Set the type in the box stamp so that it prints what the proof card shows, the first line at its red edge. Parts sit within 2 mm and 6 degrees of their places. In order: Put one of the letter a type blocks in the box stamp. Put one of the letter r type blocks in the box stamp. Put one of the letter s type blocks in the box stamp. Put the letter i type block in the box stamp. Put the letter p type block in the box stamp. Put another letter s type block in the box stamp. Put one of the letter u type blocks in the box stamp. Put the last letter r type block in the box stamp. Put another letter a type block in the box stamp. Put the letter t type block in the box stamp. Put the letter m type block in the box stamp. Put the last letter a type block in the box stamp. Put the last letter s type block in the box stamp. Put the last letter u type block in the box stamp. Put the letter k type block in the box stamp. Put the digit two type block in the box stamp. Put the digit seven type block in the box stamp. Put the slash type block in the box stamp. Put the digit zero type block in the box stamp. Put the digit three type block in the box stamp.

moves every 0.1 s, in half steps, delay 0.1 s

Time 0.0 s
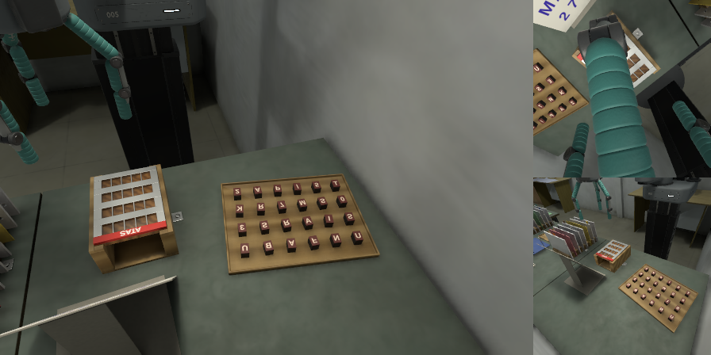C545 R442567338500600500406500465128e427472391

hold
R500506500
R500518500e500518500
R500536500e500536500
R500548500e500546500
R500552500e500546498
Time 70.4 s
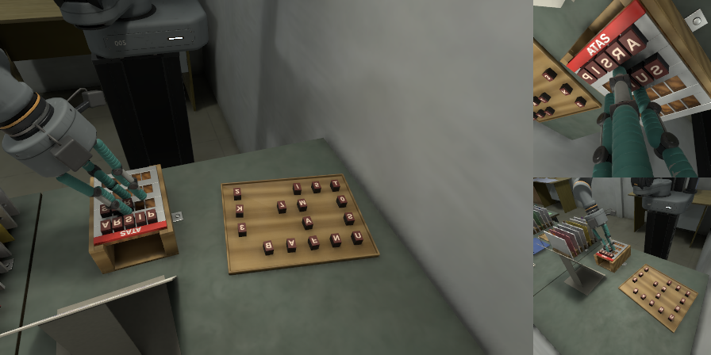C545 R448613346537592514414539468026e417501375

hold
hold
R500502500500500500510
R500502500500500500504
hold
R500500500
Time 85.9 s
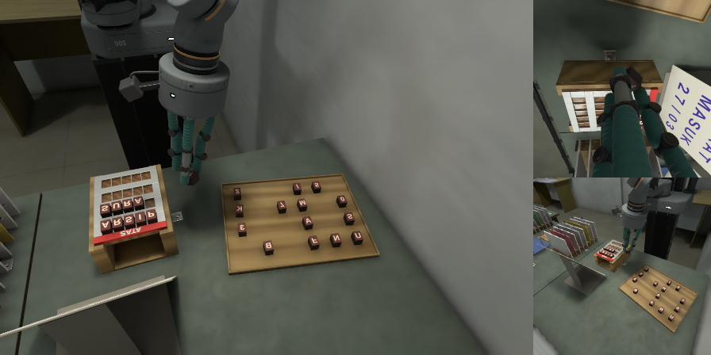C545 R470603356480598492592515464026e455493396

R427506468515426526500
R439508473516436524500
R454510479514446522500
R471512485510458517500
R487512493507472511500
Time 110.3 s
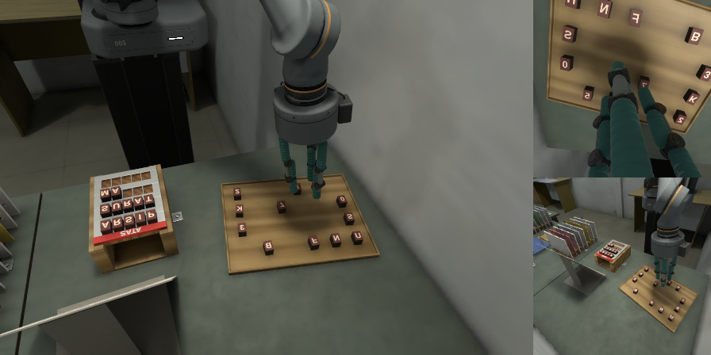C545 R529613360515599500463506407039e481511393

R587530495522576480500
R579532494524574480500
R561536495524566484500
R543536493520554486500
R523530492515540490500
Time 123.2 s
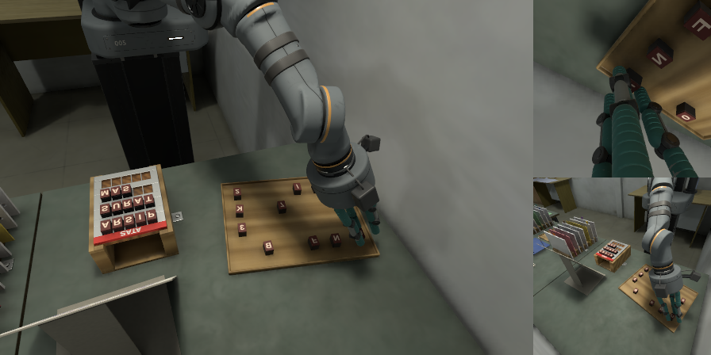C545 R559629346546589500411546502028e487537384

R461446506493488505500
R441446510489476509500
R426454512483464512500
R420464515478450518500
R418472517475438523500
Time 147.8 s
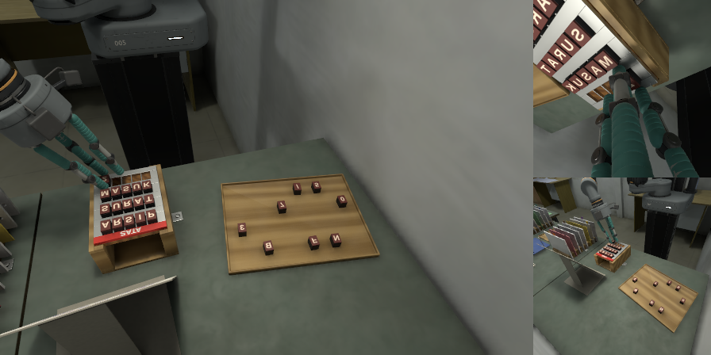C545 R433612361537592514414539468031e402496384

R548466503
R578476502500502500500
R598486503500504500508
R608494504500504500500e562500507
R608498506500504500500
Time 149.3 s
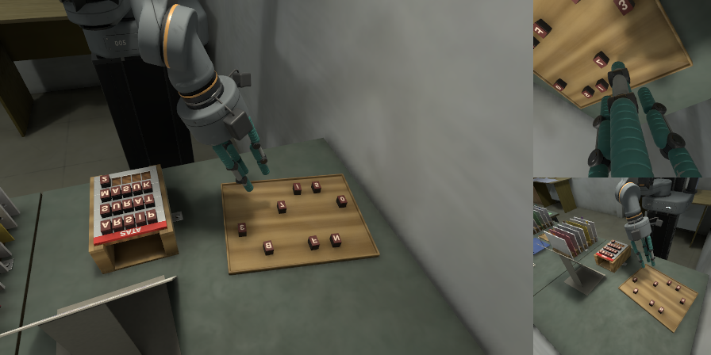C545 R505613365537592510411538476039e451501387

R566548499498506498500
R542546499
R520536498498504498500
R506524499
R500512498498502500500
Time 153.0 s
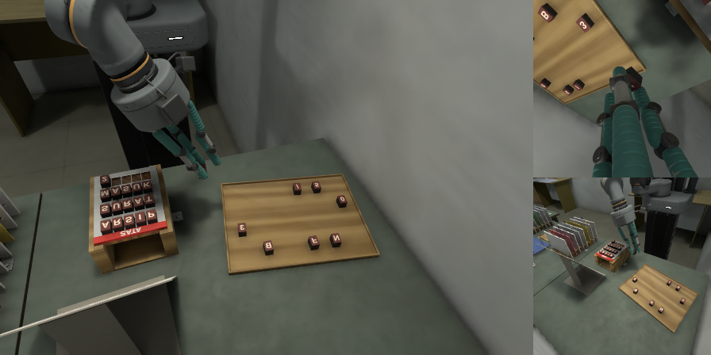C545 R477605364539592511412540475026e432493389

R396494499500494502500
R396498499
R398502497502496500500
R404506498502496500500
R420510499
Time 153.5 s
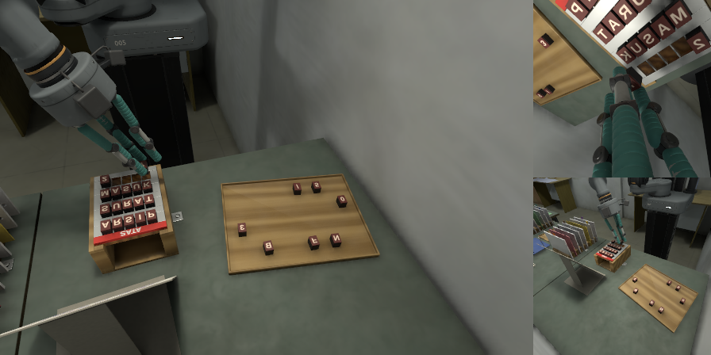C545 R449604363538592512413540472026e413491390

R438514499500496502500
R460516500
R480514500
R492510501
hold
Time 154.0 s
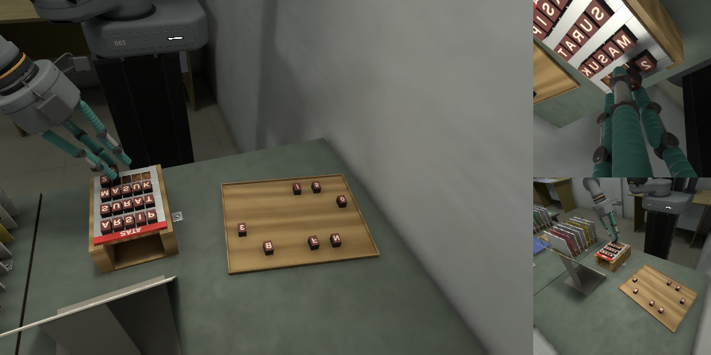C545 R437607362537592513413540470026e404493388

hold
hold
R500502498
R500506500
R500510500
R500512500
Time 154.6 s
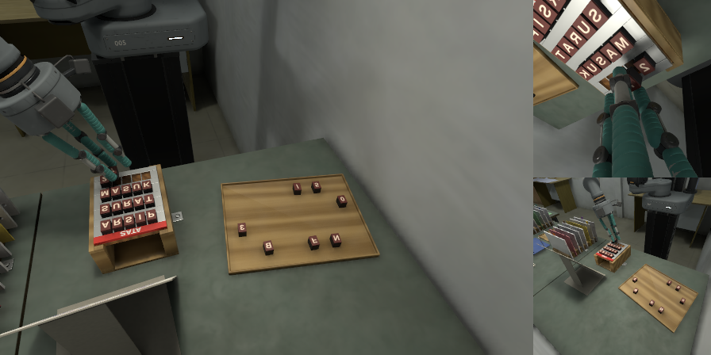C545 R437608362537592513413540470026e404493388

R500512500
R500512500
R500512500
R500510500
R500510500
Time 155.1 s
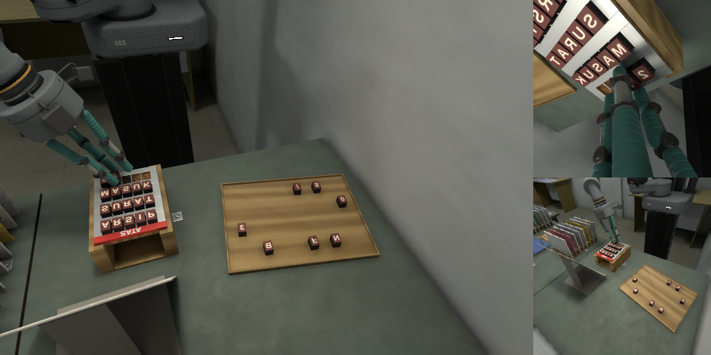C545 R437611362537592513413540470026e404495386

R500508500
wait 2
R500502500500500500510
R500502500500500500504
R500502502
hold
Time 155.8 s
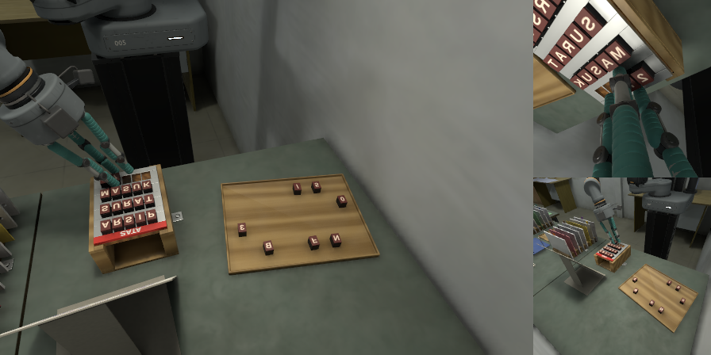C545 R437613362537592513413540470026e404496385

hold
R500500500
hold
hold
hold
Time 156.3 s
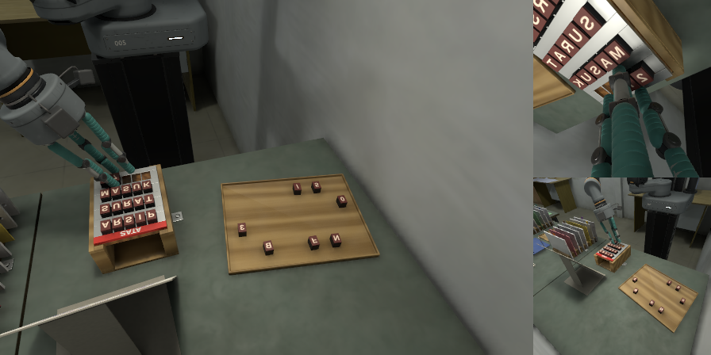C545 R437613363537592513413540470031e404496385

R500486500
R504474500
R526468505500502500500
R553472510
R585480513500504500500
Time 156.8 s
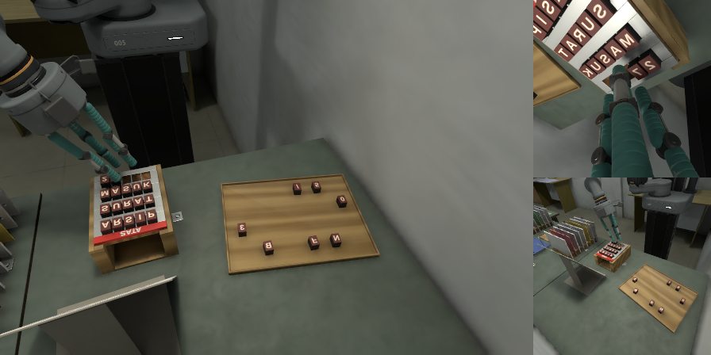C545 R441608363538592512413540470031e406493388

R605490517500506500508
R611496518500506500500
R611500518500504500500
R611504518500504500500
R610508520500506500500
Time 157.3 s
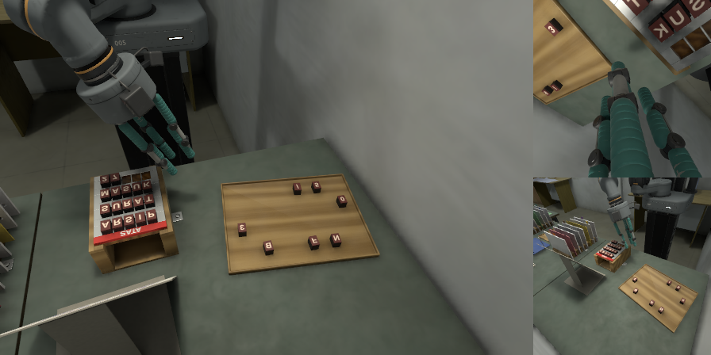C545 R468606368537592511412539474039e423490391

R610510520500506500500
R611512518500506498500
R611516518498506498500
R609520518498506498500
R609524518498506500500
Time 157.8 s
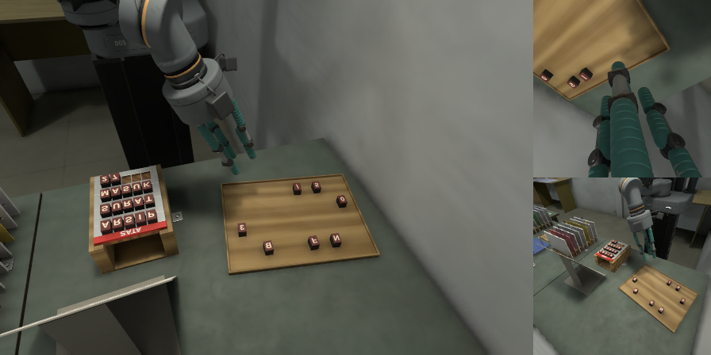C545 R498610374538592509410539479039e444493393

R607528516498506500500
R601534515498506498500
R593540514498506498500
R571544510498506498500
R550544505
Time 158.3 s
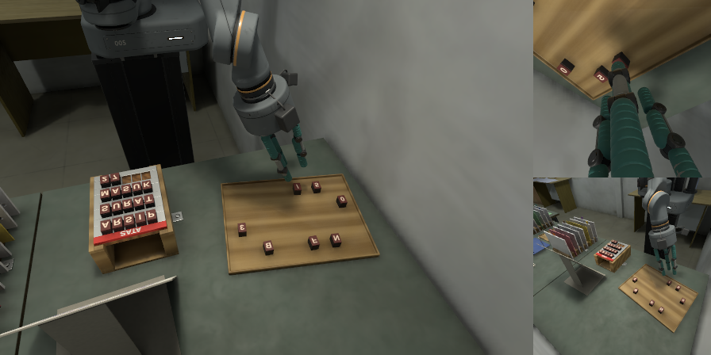C545 R525619379538592507409538484039e467502395

R526534501500504498500
R510524497
R500512496498502500500
R498504498498502500500
hold
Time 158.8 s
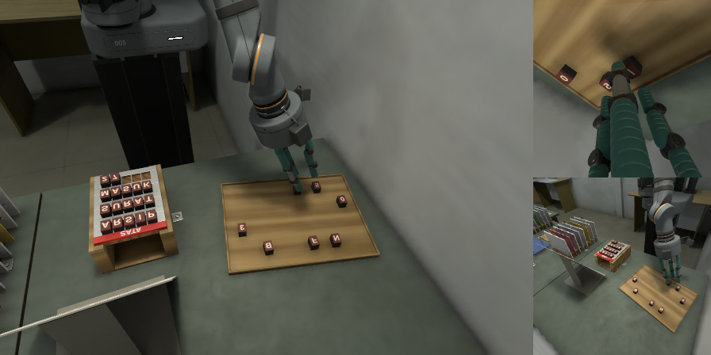C545 R530626380538592506409538486039e474509394

hold
R500512496502500498500
R501526494
R501526494502502498500
R500516498
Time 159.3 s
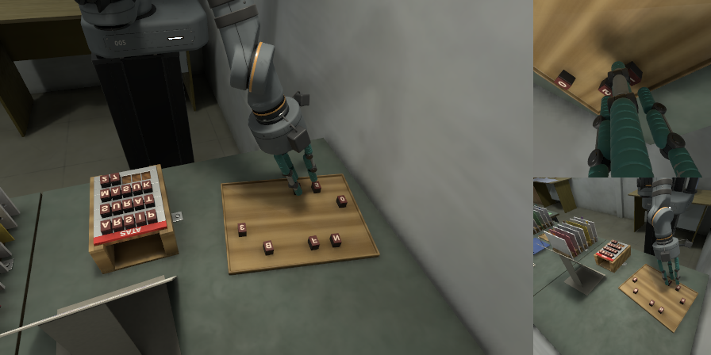C545 R530629379539592506409539487039e474512393

hold
hold
R500500500
R500502500500500500486
hold
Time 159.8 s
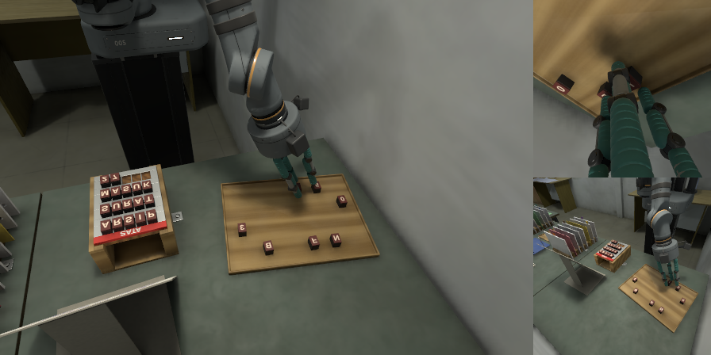C545 R530631379539592506409540488038e474514392

hold
hold
hold
hold
R500486500500500500494
R498472500
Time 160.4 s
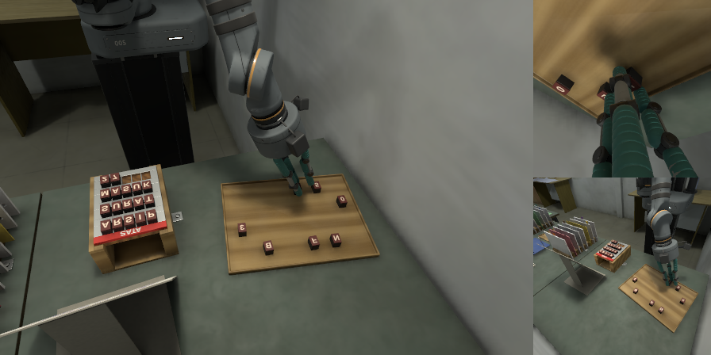C545 R530631379539592506409540488027e474514392

R490454499500498500500
R476442497500496500500
R449436492500496502505
R423438490500494502500
R405448486502494500500
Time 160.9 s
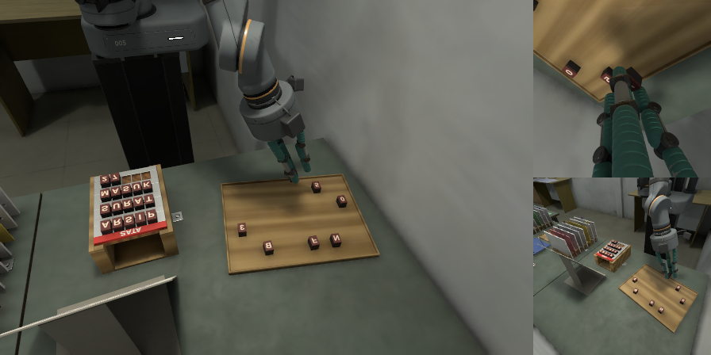C545 R524618378539592506409540486026e467503395

R397460485502494500500
R395470485502494502500
R393476484502492502500
R393480484502492502500
R391484484502494502500
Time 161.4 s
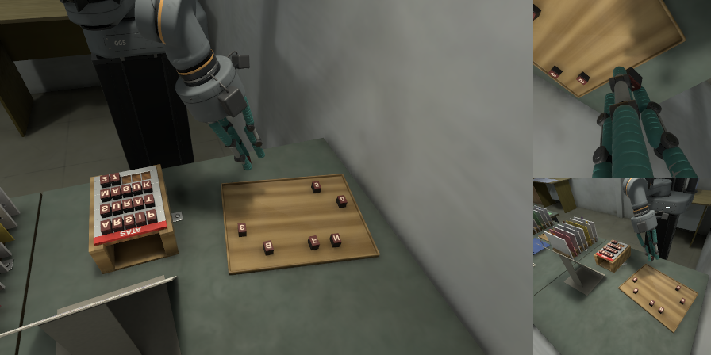C545 R498607374539592508410540481026e445493394

R389488484502494502500
R389490484500494500500
R389494484500494500500
R389498484500494502500
R393504484502494502500
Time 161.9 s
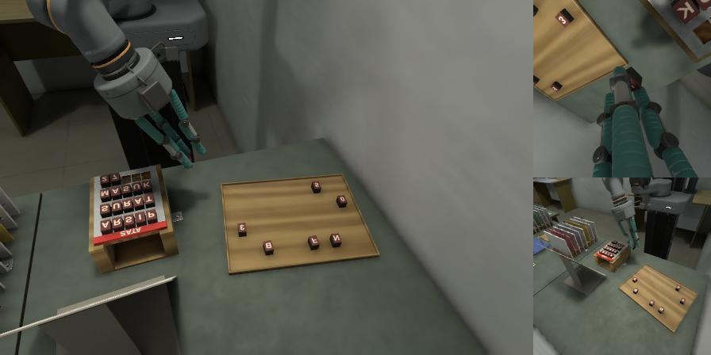C545 R469604369539592510412540476026e424489393

R399508485502494502500
R413510487500494500500
R433512489500494500500
R458516494
R478516496500498502500
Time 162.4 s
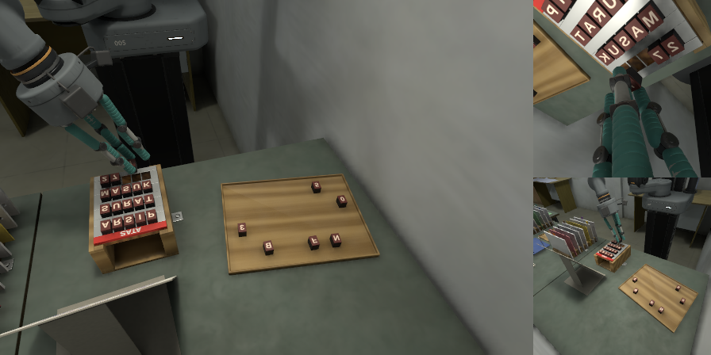C545 R446605365538592513413540471026e409491390

R492510497500498502500
hold
hold
hold
R502502500
R500506500
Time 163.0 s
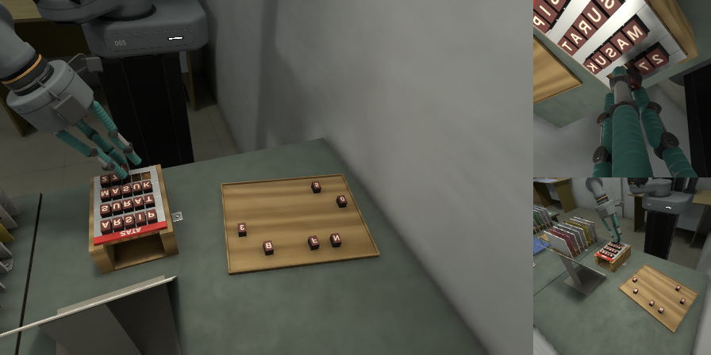C545 R442608364537592514413539470026e408492388

R500510500
R500512500
R500512500
R500512500
R500512500
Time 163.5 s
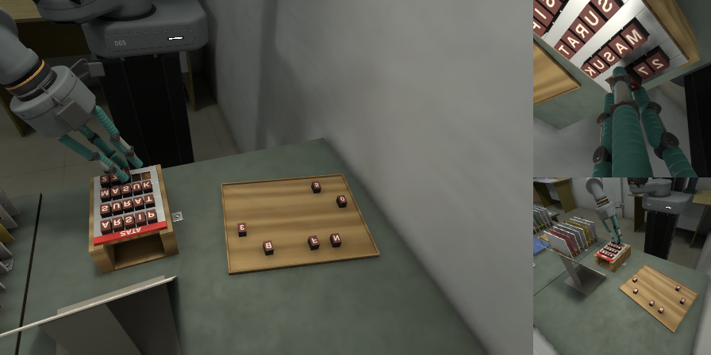C545 R442610364537592514413539470026e408494386

R498512500
R500510500
R500506500
R500502500
hold
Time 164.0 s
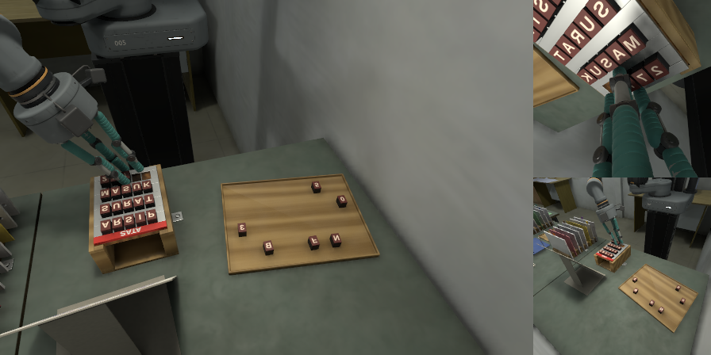C545 R442613364537592514413539470026e408495385

hold
R500502500500500500510
R500502500500500500504
hold
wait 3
R500488500
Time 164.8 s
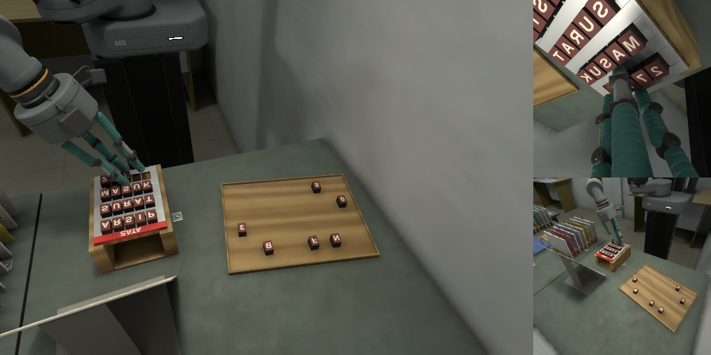C545 R442613364537592514413539470031e408495385

R504474500
R524470503
R550472503500502500500
R582480505
R600488505500502500508e559498510
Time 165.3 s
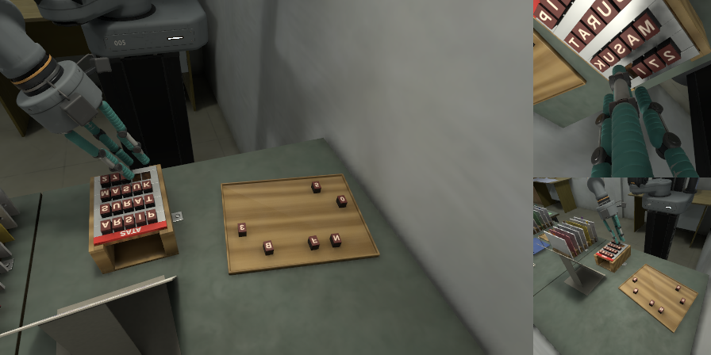C545 R447607364537592513413540470031e411492388

R608494506500502500500e564504507
R608498506500502500500
R608500504500504500500
R608504506
R608506506498502498500
